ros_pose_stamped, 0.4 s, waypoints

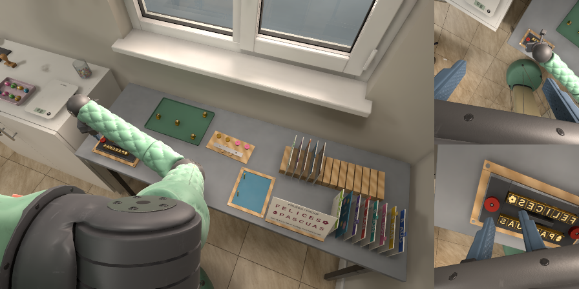R 636 247 836, 1 0 -100, 26 -97 0, 35. L 678 425 1415, 0 0 -100, 0 -100 0, 110. Base. Camera 46 -337 1783, 51 7 -85, 7 -100 -4
right_pose: {position: {x: 0.6365, y: 0.2466, z: 0.8364}, orientation: {x: 0.991, y: 0.131, z: 0.003, w: 0.001}}
right_gripper: {position: 0.0349}
left_pose: {position: {x: 0.6781, y: 0.4253, z: 1.4154}, orientation: {x: 1.000, y: 0.000, z: -0.001, w: 0.001}}
left_gripper: {position: 0.1100}
base: {forward: 0.0000, left: 0.0000, turn_left: 0.000}

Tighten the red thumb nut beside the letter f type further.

right_pose: {position: {x: 0.6305, y: 0.2285, z: 0.8380}, orientation: {x: 0.913, y: 0.409, z: 0.003, w: 0.001}}
left_pose: {position: {x: 0.6780, y: 0.4251, z: 1.4156}, orientation: {x: 1.000, y: 0.000, z: -0.001, w: 0.000}}
base: {forward: 0.0003, left: 0.0002, turn_left: 0.000}
